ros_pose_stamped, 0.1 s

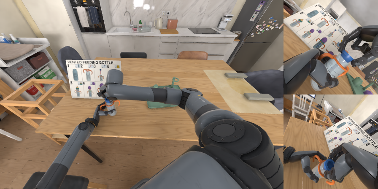R 604 -75 147, -2 2 -100, 96 29 -2, 35, tips 17 19 123, 26 71 125, 6 71 125, -14 43 56. L 605 -79 67, 2 -99 -12, -100 -2 0, 47, tips 17 -13 124, 26 -76 125, 6 -77 125, -15 -79 121. Head -30 45. Camera 121 -41 619, 62 -35 -70, -50 -87 0
right_pose: {position: {x: 0.6041, y: -0.0750, z: 0.1475}, orientation: {x: -0.594, y: -0.804, z: 0.000, w: 0.015}}
right_gripper: {position: 0.0354}
right_thumb: {thumb_x: 0.0171, thumb_y: 0.0192, thumb_z: 0.1234}
right_index: {index_x: 0.0257, index_y: 0.0711, index_z: 0.1251}
right_middle: {middle_x: 0.0056, middle_y: 0.0711, middle_z: 0.1246}
right_ring: {ring_x: -0.0136, ring_y: 0.0432, ring_z: 0.0560}
left_pose: {position: {x: 0.6046, y: -0.0789, z: 0.0674}, orientation: {x: 0.533, y: -0.526, z: 0.474, w: 0.464}}
left_gripper: {position: 0.0470}
left_thumb: {thumb_x: 0.0166, thumb_y: -0.0131, thumb_z: 0.1236}
left_index: {index_x: 0.0262, index_y: -0.0761, index_z: 0.1248}
left_middle: {middle_x: 0.0056, middle_y: -0.0771, middle_z: 0.1247}
left_ring: {ring_x: -0.0154, ring_y: -0.0786, ring_z: 0.1209}
head: {pan: -0.521, tilt: 0.780}

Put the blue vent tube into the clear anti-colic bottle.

right_pose: {position: {x: 0.6045, y: -0.0752, z: 0.1422}, orientation: {x: -0.594, y: -0.804, z: 0.000, w: 0.015}}
right_gripper: {position: 0.0207}
right_thumb: {thumb_x: 0.0176, thumb_y: 0.0300, thumb_z: 0.1216}
right_index: {index_x: 0.0247, index_y: 0.0643, index_z: 0.1239}
right_middle: {middle_x: 0.0056, middle_y: 0.0671, middle_z: 0.1235}
right_ring: {ring_x: -0.0135, ring_y: 0.0432, ring_z: 0.0559}
left_pose: {position: {x: 0.6048, y: -0.0791, z: 0.0672}, orientation: {x: 0.533, y: -0.526, z: 0.474, w: 0.464}}
left_gripper: {position: 0.0320}
left_thumb: {thumb_x: 0.0182, thumb_y: -0.0301, thumb_z: 0.1217}
left_index: {index_x: 0.0253, index_y: -0.0668, index_z: 0.1234}
left_middle: {middle_x: 0.0056, middle_y: -0.0721, middle_z: 0.1238}
left_ring: {ring_x: -0.0154, ring_y: -0.0765, ring_z: 0.1211}
head: {pan: -0.519, tilt: 0.780}
